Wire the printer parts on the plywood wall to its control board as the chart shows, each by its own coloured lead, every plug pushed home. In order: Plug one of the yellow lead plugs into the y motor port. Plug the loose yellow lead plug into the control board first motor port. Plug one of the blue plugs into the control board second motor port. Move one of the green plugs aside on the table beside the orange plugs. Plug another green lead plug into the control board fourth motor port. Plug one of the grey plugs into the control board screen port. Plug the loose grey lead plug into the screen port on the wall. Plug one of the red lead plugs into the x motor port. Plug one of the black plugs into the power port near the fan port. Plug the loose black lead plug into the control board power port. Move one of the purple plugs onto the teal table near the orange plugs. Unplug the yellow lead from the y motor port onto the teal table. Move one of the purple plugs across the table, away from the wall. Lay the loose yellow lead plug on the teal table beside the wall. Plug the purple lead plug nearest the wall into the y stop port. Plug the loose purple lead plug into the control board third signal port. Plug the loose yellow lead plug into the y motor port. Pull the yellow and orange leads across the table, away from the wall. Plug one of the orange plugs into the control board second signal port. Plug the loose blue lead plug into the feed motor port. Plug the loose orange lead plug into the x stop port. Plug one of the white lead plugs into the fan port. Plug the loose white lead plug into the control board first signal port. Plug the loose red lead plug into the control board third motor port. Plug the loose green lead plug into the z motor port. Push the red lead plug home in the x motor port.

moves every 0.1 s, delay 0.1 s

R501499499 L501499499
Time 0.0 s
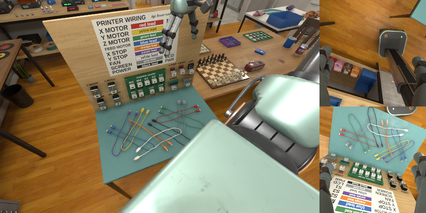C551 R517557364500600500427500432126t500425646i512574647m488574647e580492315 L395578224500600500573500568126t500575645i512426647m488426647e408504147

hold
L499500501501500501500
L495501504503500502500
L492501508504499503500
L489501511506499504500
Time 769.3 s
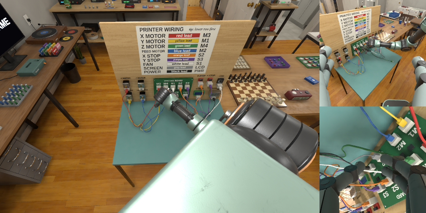C551 R518671396526580555448464577025t500479646i512520647m488521647e557623305 L412547279570529565568500427126t500575645i512426647m488426647e404488181

R539518461497539495500
R539519460497539495500
R539518462496538496500
R540518461496539497500
R539517463496539498500
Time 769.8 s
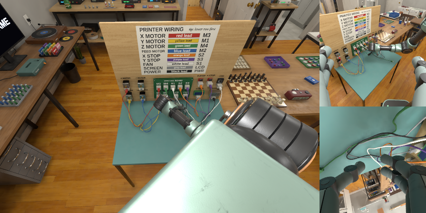C551 R541681373561578515514470594025t500479646i512520647m488521646e556624303 L412547279570529565568500427126t500575645i512426647m488426647e404488181

R538517464495538498500
R538516465495539499500
R536515467495538500500
R535514469495539500500
R531514472495538501500
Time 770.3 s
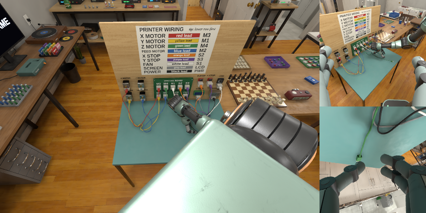C551 R559689355558576471567476570025t500479646i512520647m488521646e564619308 L412547279570529565568500427126t500575645i512426647m488426647e404488181

R525513477496537502500
R519512482497534502500
R513513486497527501500
R508513490498517501500
R503508494500508501500
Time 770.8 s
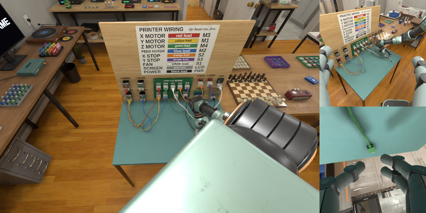C551 R570697343528573437596480519025t500479646i512520647m488521646e571613314 L412547279570529565568500427126t500575645i512426647m488426647e404488181

hold
hold
hold
R501500499
hold
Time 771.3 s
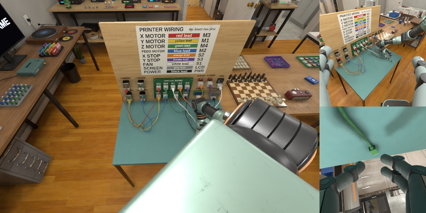C551 R571699342522573435597481512025t500479646i512520647m488521646e572613314 L412547279570529565568500427126t500575645i512426647m488426647e404488181

R501502496
R503506491
R506510486
R507513485500501501500
R506514486
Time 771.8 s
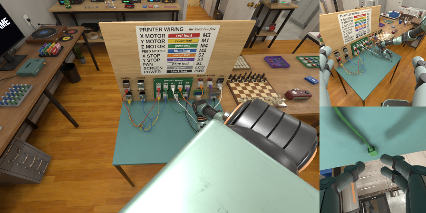C551 R572702339523573436597481512025t500479646i512520647m488521646e572614312 L412547279570529565568500427126t500575645i512426647m488426647e404488181

R504514489
R503512493500500500500
R502509496
R501505498
hold
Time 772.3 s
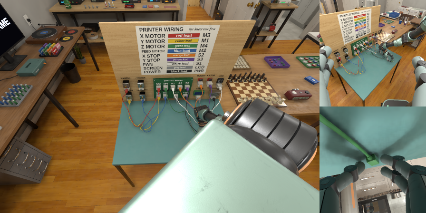C551 R574709334521573435598482511025t500479646i512520647m488521646e570615311 L412547279570529565568500427126t500575645i512426647m488426647e404488181

Rt500499500
hold
hold
Rt500504500i500494500m500495500
hold
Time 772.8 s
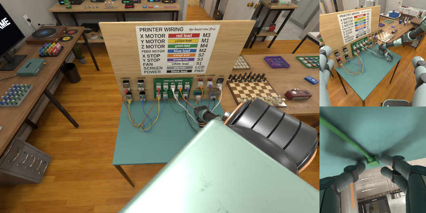C551 R574709334521573435598482512024t500479645i512520647m488521646e569616312 L412547279570529565568500427126t500575645i512426647m488426647e404488181

hold
Rt500504500i500493499m500495500
Rt500504500i500493499m500495500
Rt500504500i500493499m500495500
Rt500504500i500493499m500495500
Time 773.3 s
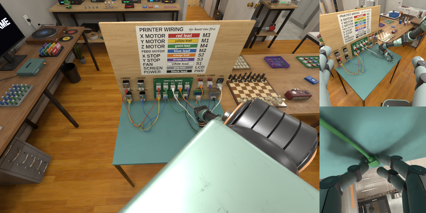C551 R574709334522573435598481512013t500486645i512518648m488513647e569615312 L412547279570529565568500427126t500575645i512426647m488426647e404488181

Rt500504500i500492499m500495500
Rt500504500m500495500
Rt500499500i500496499m500495500
Rt500505498i500492497m500496498
Rt500516492i500482493m500489494
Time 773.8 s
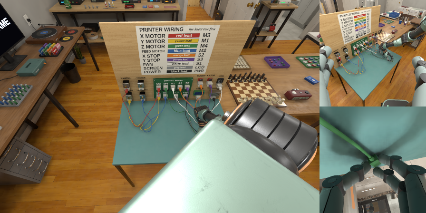C551 R574709335522573435597481512007t500488646i512518648m488506647e569615312 L412547279570529565568500427126t500575645i512426647m488426647e404488182

Rt500526485i500474488m500482490
Rt500527483i500471486m500482490
Rt500524485i500470486
Rt500523486i500469485
hold
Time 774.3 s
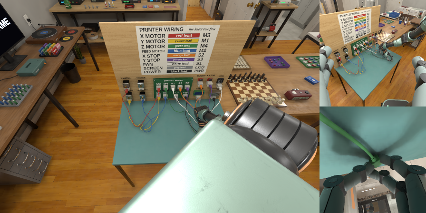C551 R574709334522573435597481512000t500494643i512518648m488498642e569615312 L412547279570529565568500427126t500575645i512426647m488426647e404488181

hold
Rm500514503
hold
Rm500521508
Rt500520488m500522507
Ri500466484m500522506
Rm500522506
